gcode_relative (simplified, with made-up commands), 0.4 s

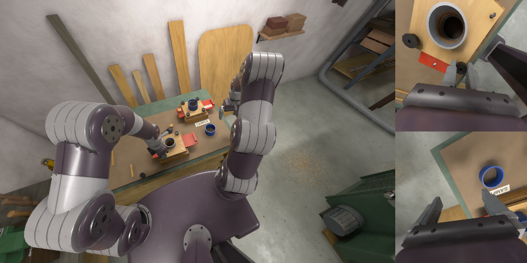R 404 -390 998, 1 0 -100, 23 97 0, 94. L 334 45 952, 0 0 -100, -95 -32 0, 25. Base. Camera 7 -28 1615, 50 -20 -84, -37 -93 0

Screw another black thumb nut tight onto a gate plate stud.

T2 G91 G1 X0.6 Y-0.4 Z-5.7 A0.5 B-0.1 C21.2 S0.0
